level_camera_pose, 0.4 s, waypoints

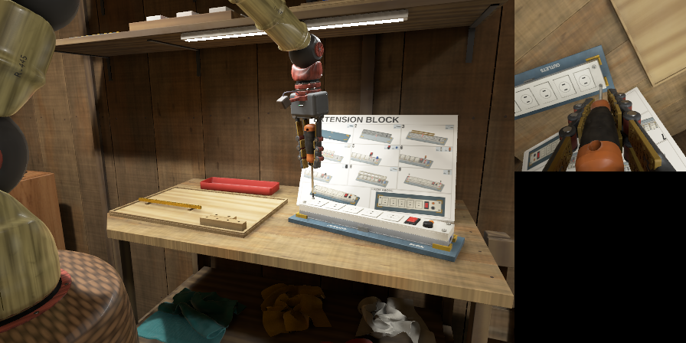R 143 172 910, 8 99 7, -58 -1 81, 27. Base. Camera 1130, 0 21 98, 100 2 0
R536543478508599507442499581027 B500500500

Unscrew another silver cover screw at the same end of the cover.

R535543478508599508400508501000
